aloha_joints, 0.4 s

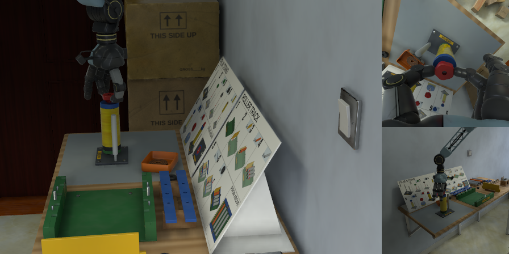R joints -64 67 3 68 -4 45 -73, 409 757 184, 0 0 -100, -78 63 0, 37, tips 0 -33 158, 30 95 176, 0 27 159, -30 95 176. Torso joints 759. Camera 1218 -961 723, -29 90 -32, 95 30 -1
[-1.109, 1.165, 0.052, 1.189, -0.066, 0.790, -1.283, 0.24, 0.000, -0.033, 0.158, 0.030, 0.095, 0.176, 0.000, 0.027, 0.159, -0.030, 0.095, 0.176, 0.759]

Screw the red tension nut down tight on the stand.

[-1.200, 1.160, -0.110, 1.203, 0.137, 0.785, -0.603, 0.14, 0.000, -0.020, 0.152, 0.030, 0.095, 0.176, 0.000, 0.005, 0.149, -0.030, 0.094, 0.177, 0.759]
